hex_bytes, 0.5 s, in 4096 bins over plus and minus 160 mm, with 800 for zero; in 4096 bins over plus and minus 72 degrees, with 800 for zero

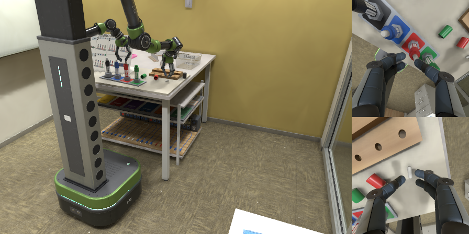R -48 618 1900, 0 100 0, 76 0 -65, 20, tips 0 -19 146, 12 18 147, -12 18 147. L -351 509 1890, 2 100 1, 99 -2 13, 18, tips 0 17 144, 12 -18 147, -12 -18 147. Base. Camera 1437, 1 45 89, 100 -2 0

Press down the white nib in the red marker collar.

800800800800800800D6D8008008008008008008008008007FF7FD7C8800800800D25800823810800800800800800800800800800
